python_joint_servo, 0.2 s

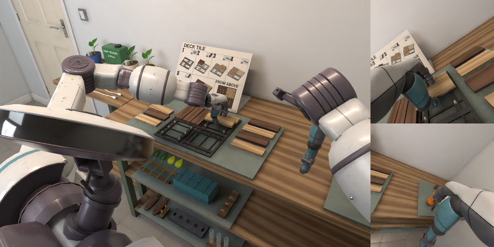R joints 135 61 -65 125 -105 105 -109, 645 -265 276, 0 0 -100, 97 -26 0, 119, tips 21 -14 152, 30 130 154, 6 130 155. L joints 146 50 -117 106 49 -59 82, 873 245 56, 20 4 -98, -97 -15 -21, 40, tips 20 -27 153, 29 -87 154, 6 -87 154. Torso joints 271. Base. Camera 56 -382 753, 56 59 -57, 70 -72 -6
right.servo_j([2.356, 1.073, -1.138, 2.178, -1.838, 1.834, -1.900])
right.gripper.move(0.119)
right.move_thumb(0.021, -0.014, 0.152)
right.move_index(0.030, 0.130, 0.154)
right.move_middle(0.006, 0.130, 0.155)
left.servo_j([2.549, 0.870, -2.036, 1.848, 0.851, -1.031, 1.426])
left.gripper.move(0.040)
left.move_thumb(0.020, -0.027, 0.153)
left.move_index(0.029, -0.087, 0.154)
left.move_middle(0.006, -0.087, 0.154)
torso.move(0.271)
base.move(0.000, 0.000, 0.000)

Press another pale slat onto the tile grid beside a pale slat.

left.servo_j([2.547, 0.868, -2.040, 1.844, 0.853, -1.026, 1.407])
left.gripper.move(0.025)
left.move_thumb(0.021, -0.039, 0.151)
left.move_index(0.030, -0.080, 0.153)
left.move_middle(0.006, -0.083, 0.153)
